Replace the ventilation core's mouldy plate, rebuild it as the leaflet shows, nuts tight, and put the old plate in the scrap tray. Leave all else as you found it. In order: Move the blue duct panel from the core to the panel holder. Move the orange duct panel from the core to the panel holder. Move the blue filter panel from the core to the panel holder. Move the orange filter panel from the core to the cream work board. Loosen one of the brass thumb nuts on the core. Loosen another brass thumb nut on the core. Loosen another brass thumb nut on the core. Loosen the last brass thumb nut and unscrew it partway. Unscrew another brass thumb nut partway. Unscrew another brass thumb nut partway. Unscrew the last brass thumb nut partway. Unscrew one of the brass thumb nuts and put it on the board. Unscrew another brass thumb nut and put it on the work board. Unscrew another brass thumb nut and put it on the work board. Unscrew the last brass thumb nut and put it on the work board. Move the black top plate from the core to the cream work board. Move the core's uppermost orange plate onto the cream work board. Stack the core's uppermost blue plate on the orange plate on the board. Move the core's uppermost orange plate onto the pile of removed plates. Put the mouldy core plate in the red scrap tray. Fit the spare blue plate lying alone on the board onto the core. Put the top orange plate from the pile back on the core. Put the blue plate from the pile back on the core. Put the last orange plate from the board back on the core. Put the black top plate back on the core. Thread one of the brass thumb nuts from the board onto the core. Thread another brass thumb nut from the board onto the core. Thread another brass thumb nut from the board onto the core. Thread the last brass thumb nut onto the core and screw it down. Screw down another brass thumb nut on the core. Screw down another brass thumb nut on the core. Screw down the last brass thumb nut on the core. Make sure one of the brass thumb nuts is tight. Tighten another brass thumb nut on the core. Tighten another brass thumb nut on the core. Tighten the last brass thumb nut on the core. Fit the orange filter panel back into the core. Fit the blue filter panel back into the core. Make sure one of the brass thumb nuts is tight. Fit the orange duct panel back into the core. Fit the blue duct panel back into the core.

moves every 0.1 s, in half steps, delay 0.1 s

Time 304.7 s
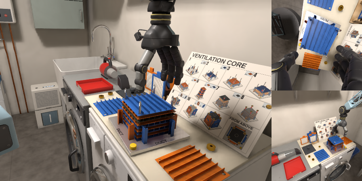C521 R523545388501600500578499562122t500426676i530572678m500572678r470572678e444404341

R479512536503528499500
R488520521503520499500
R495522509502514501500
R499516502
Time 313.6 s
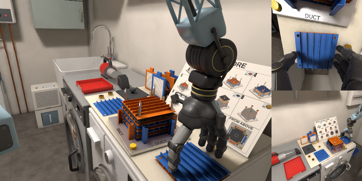C521 R548584348502600500587499550123t500425676i530571678m500571679r470571678e479422331

R486436520499466502500
R486436524499464502500
R484438528500464500500
R483438529502464501500
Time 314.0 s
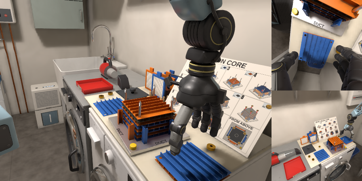C521 R545571352502600500572499569122t500426676i530571678m500571679r470571678e469416329

R481440528501464503500
R483440529499464502500
R481442533500464500500
R478446538502464501500
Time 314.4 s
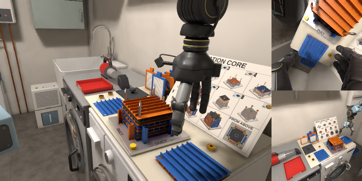C521 R541557358501600500551499586122t500426676i530571678m500571679r470572678e460410327

R473456542501464503500
R471466550499464502500
R468478555500464500500
R466486559500464500500
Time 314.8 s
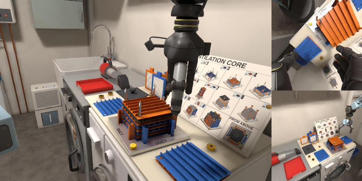C521 R536548367501600501526499597122t500426676i530571678m500571679r470572678e453406328

R465492561502464501500
R465494561502464501500
R463496560499464502500
R464498558499464502500e501500505
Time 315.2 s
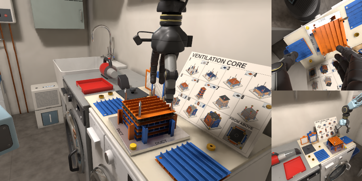C521 R528545380501600502499498600122t500426676i530571678m500571679r470572678e449405331

R466502559500466500500
R469504554502468501500
R470508547502472501500
R479512536500476500500
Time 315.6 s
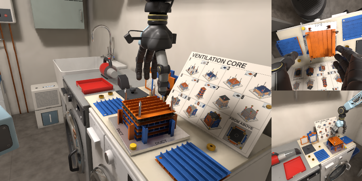C521 R521545392500600501473499596122t500426676i530571678m500571679r470572678e450405333

R488518521500484500500
R496522507502490501500
R500514500
R501504498
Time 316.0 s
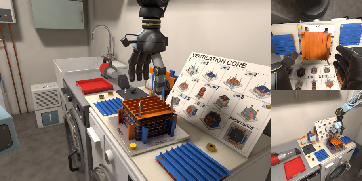C521 R517549397500600501460499592122t500426676i530571678m500571679r470572678e453407334

hold
hold
R501518498
R501536498498500499500
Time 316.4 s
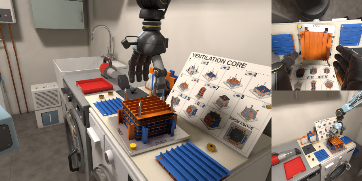C521 R518550397499600502460498592122t500426676i530571678m500571679r470572678e453407334

R500550500
R500552500
R498550499
R501544498
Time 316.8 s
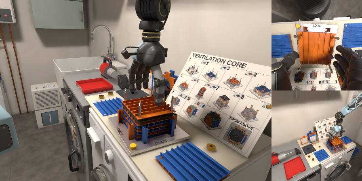C521 R518559397500600501460499592122t500426676i530571678m500571679r470572678e459410336

R500536500
R500526500
R500514500
hold
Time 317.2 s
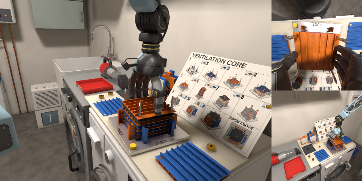C521 R518567397500600501460499592122t500426676i530571678m500571679r470572678e464413338

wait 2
Rt500504501i500497500m500498500r500497500
Rt500507500i500493500m500494500r500493500
Rt500511500i500490500m500491500r500490500
Rt500507501i500501500m500501500r500501500
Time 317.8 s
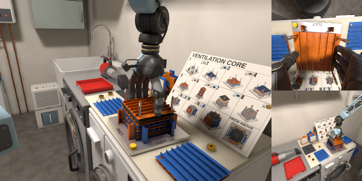C521 R518567397500600501460499592117t500428676i530568678m500569678r470568678e465413338

Ri500498501m500499501r500498501
Rt500511502i500495501m500496501r500495501
Rt500515502i500491501m500492501r500491501
hold
R498504499t500515501
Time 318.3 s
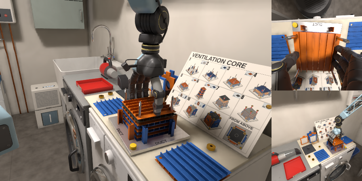C521 R518567397500600501460499592114t500431676i530568678m500568679r470568678e464413338

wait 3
R498498499
R498484499
R500470500
R500462500
R500462500
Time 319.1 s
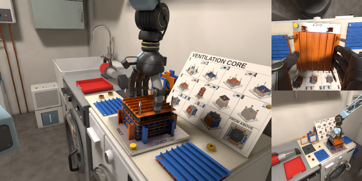C521 R518564397500600501460499592114t500431676i530568678m500568679r470568678e462412337

R500460500
R500460500
R500460500
R500462500
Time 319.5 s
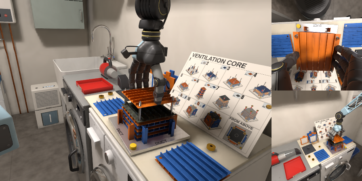C521 R518556397500600501460499592114t500431676i530568678m500568679r470568678e457409336

R501460498
R507464488
R517474471
R531484451499498502500e499498474
